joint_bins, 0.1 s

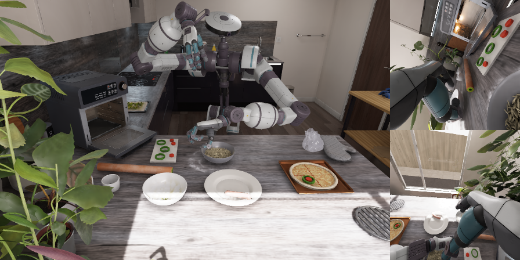R joints 110 29 -54 100 74 -96 73, 697 18 533, -6 39 -92, 100 1 -6, 119, tips 21 -14 152, 30 130 154, 6 130 155. L joints 68 42 -58 107 53 -33 -25, 778 26 130, 65 -16 -74, -18 91 -36, 21, tips 24 -29 133, 25 -87 135, 9 -54 93. Torso joints 519. Base. Camera 1805 331 737, -86 -27 -43, -30 96 0

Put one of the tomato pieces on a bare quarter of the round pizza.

128 128 128 128 128 128 128 255 128 128 128 128 128 128 128 128 128 135 121 122 122 137 119 123 45 128 128 128 128 128 128 128 128 128 128 128 128 128
